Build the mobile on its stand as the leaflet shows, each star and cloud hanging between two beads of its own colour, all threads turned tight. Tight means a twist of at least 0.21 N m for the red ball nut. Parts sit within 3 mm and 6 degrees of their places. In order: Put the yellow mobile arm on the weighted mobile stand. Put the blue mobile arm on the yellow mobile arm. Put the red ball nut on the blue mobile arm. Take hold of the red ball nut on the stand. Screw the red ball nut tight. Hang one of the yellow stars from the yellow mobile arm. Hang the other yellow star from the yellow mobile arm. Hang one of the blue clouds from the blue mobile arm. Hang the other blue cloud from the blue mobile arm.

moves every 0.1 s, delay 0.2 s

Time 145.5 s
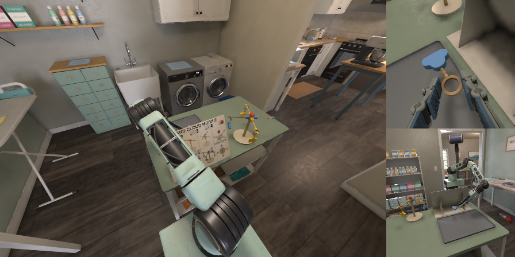C544 R481655413575565511514500401035e459566337 E473544

R554435535522518506500
R555434532527522508500
R553437528527524508500
R553438526527525508500
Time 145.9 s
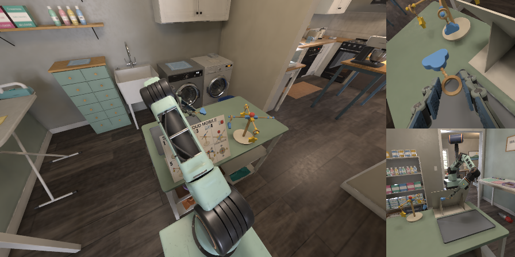C544 R508623429573568512487530405035e476548339 E473544

R554442524528525508500
R556453520528526508500
R555470517527526508500
R554487515527526508500
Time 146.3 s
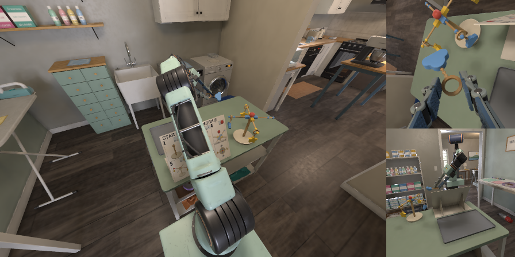C544 R529600437570570513455558432035e486543341 E473544

R555496512527526507500
R555499508527526507500
R556500506527527508500
R556500503526526509500
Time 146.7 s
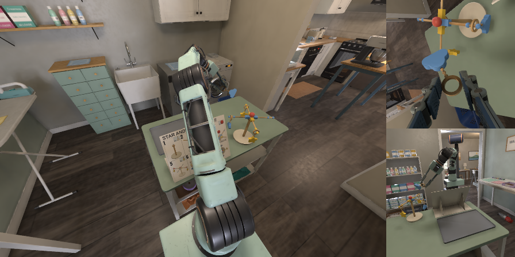C544 R556595442568572515429569490035e499543344 E473544

R557500500526527508500
R556499497526527508500
R555500495526527508500
R558500491526527508500
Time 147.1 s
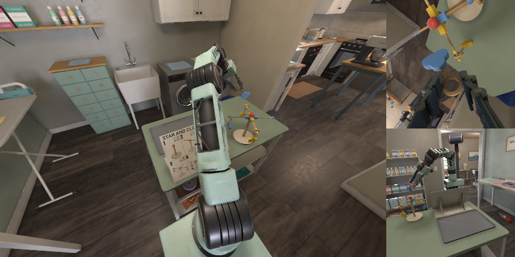C544 R580595441566573516429554544035e509542345 E473544

R558500488526527508500
R558499485527527508500
R559499483527528508500
R559499480526528508500
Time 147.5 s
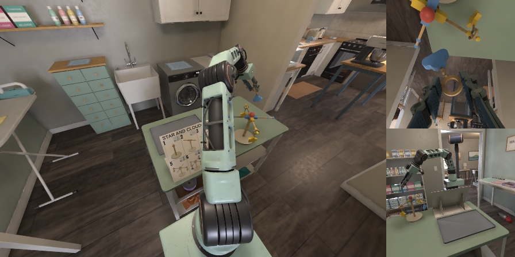C544 R602595436565574518448526581035e517541345 E473544

R557502478525526508500
R557511474524524507500
R555522473522522506500
R546538477515515504500
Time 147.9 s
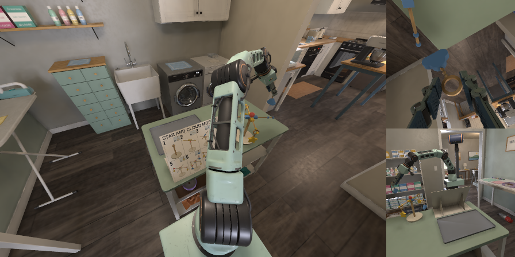C544 R630597425565573521490481598035e529540342 E473544

R533550482508508502500
R518557490
R505558497
R499556499
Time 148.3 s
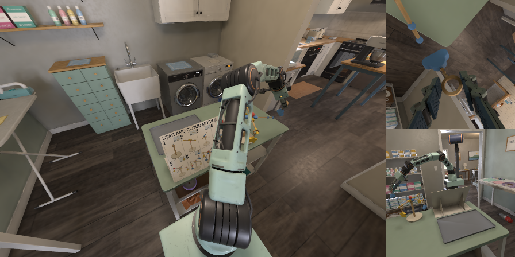C544 R645616416566572522506466594035e535545344 E473544

R498548500
R499532500
R499517501
R499506500
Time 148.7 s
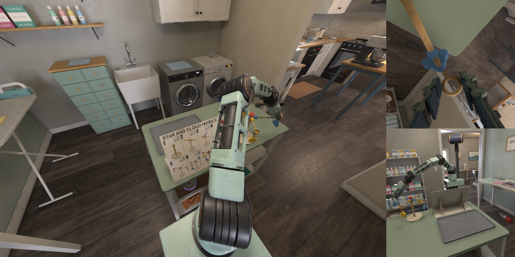C544 R645636416566572522506466594035e535552348 E473544

hold
hold
R496500500
R492499499499500501500
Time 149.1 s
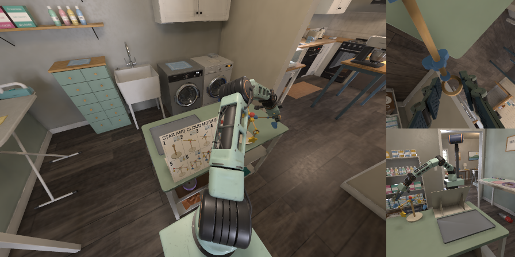C544 R645638416566572522505466594035e536555349 E473544

R485498499
R481499498499501501500
R479499500
R481500500
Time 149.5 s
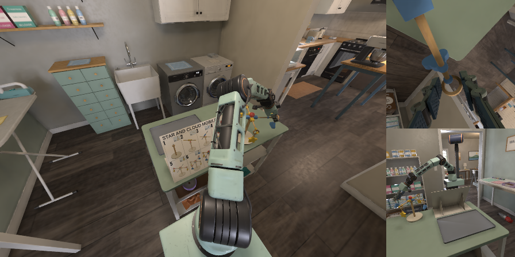C544 R640638416565573522506467594035e533553349 E473544

R482502501499500500500
R485504501
R490505500
R495505500
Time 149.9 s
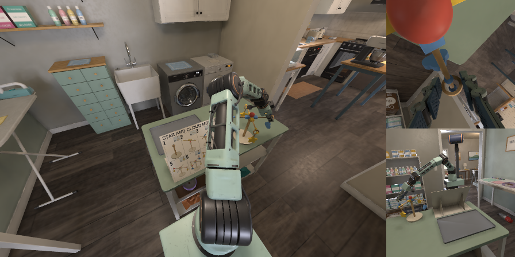C544 R632638416565573521506468594035e526551349 E473544

R499503500
hold
hold
R500500500500500500519
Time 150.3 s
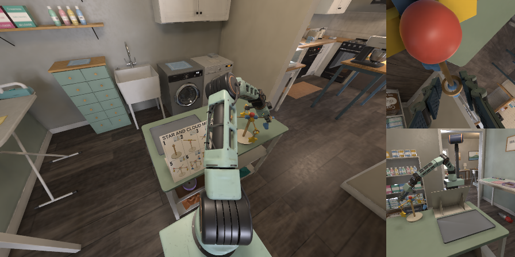C544 R630640416565573520507468594035e524552350 E473544

hold
hold
hold
hold
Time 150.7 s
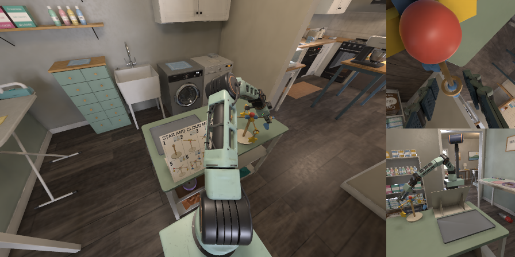C544 R630640416565573520507468594053e524552350 E473544

hold
hold
hold
R498494499
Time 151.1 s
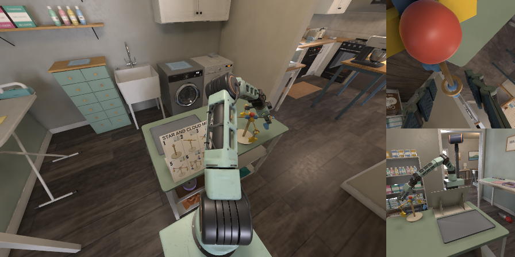C544 R630640416565573520507468594054e524552350 E473544

R496487498
R492476496
R490468494
R489464488
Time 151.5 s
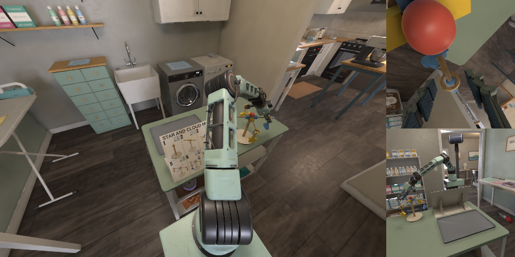C544 R628634415565573520506468594054e522548348 E473544

R489463481
R486457474
R485453470
R485453470
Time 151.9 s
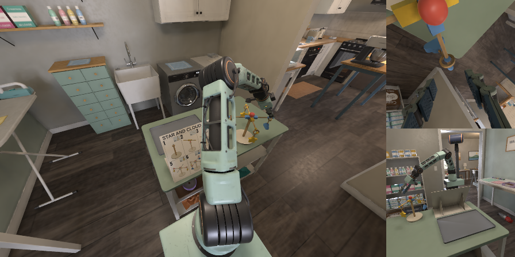C544 R623617408565573521506467594054e515534340 E473544

R487459474
R491473482
R496486491
R499495497
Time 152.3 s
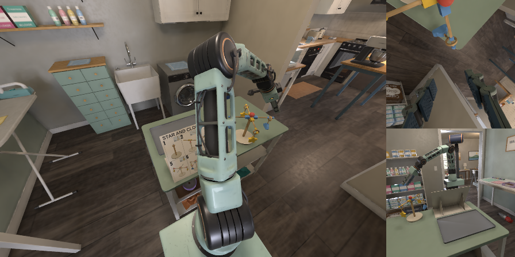C544 R617602398565573521506467594054e510523329 E473544

hold
R500499500
hold
hold
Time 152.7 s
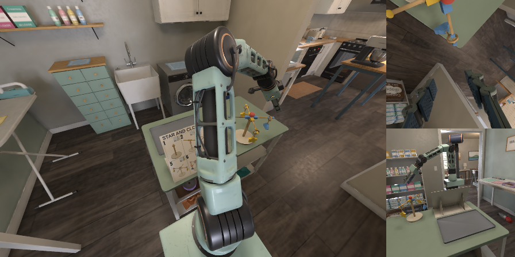C544 R616599396565573520507468594054e508521326 E473544

hold
hold
hold
hold
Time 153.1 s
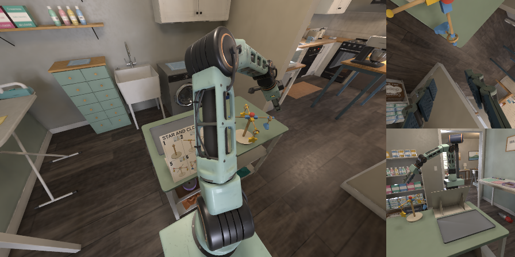C544 R616599396565573520507468594054e508521326 E473544

hold
hold
hold
hold
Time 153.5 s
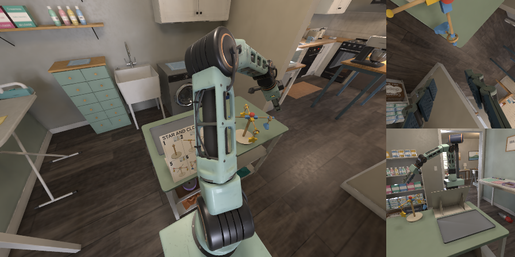C544 R616599396565573520507468594054e508521326 E473544

done
